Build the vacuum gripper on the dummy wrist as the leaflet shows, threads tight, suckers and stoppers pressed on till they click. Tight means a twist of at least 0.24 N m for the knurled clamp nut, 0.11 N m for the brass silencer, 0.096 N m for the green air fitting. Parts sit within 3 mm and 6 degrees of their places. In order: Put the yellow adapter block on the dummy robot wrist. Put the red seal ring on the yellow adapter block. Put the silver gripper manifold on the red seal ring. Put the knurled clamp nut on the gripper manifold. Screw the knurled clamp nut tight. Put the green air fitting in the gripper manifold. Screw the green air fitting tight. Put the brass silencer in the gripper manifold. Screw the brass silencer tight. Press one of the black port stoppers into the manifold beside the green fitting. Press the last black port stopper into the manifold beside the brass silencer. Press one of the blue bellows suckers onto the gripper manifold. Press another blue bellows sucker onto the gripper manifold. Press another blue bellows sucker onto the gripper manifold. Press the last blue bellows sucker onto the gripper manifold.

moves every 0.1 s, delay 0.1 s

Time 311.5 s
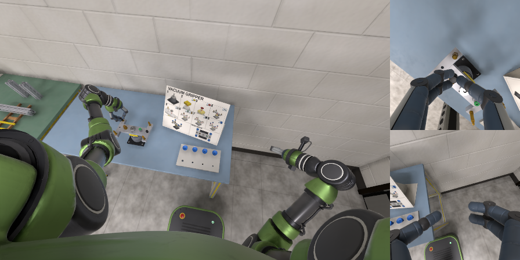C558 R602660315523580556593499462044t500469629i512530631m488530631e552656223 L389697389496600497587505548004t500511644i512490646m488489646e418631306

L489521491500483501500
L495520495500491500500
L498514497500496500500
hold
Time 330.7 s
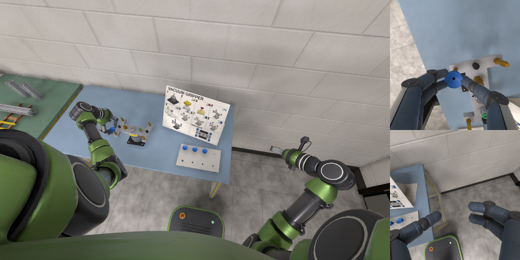C558 R602660315523580556593499462044t500469629i512530631m488530631e551656223 L378701371495600496551506586022t500519644i512480645m488480646e423644288

hold
L500506498
hold
L500506498
hold
L500503498
L500498499
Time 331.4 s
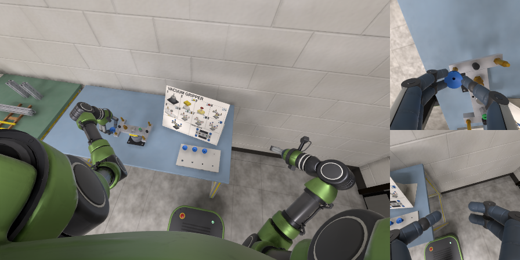C558 R602660315523580556593499462044t500469629i512530631m488530631e551656224 L378701371495600496551506586022t500519644i512480645m488480645e422644289

L500496499
hold
hold
hold
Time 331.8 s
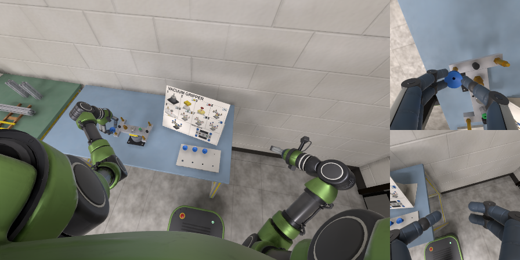C558 R602660315523580556593499462044t500469629i512530631m488530631e552656223 L379701371496600496551506586022t500519644i512480645m488480646e423644288

hold
Lt500487495i500511496m500512496
Lt500499500i500501500m500501500
Lt500501500i500499500m500499500
Lt500503500i500498500m500498500
Lt500503500i500497500m500497500
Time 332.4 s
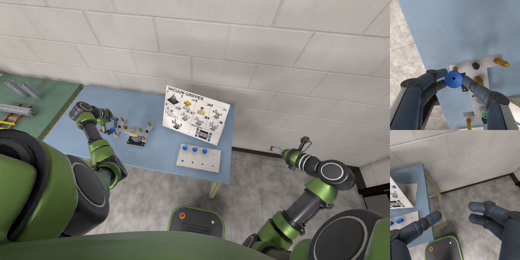C558 R602660315523580556593499462044t500469629i512530631m488530631e551656223 L378701371495600496551506586026t500521645i512478646m488478646e423645288

Lt500507500i500494500m500494500
Lt500507500i500494500m500493500
Li500496500m500496500
hold
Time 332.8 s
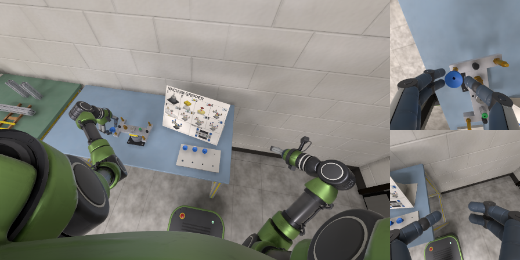C558 R602660315523580556593499462044t500469629i512530631m488530631e552656223 L378700371495600496551506586037t500527645i512473646m488473646e423644288

hold
Li500500501
Lt500500501
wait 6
L501498498
L502498498
hold
hold
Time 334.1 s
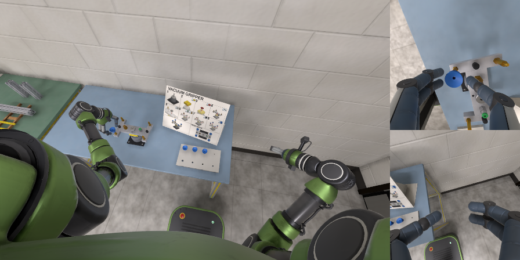C558 R602660315523580556593499462044t500469629i512530631m488530631e552656223 L378700371495600496551506586041t500530646i512471647m488471646e423645288

L501499499
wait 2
L501487499
L503476499501501501500t500501500i500499500m500499500
L511470498506504503500
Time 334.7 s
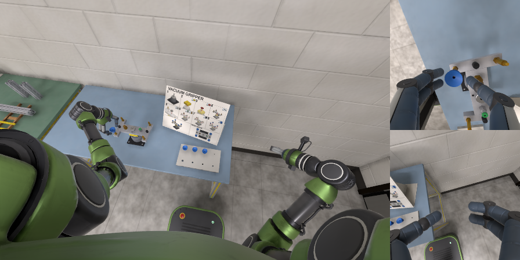C558 R602660315523580556593499462044t500469629i512530631m488530631e552656223 L379700371495600495551506586041t500530646i512471647m488471646e423645288

L521473496512507505500
L533480494517510507500
L542487494520512508500
L550493493521513509500
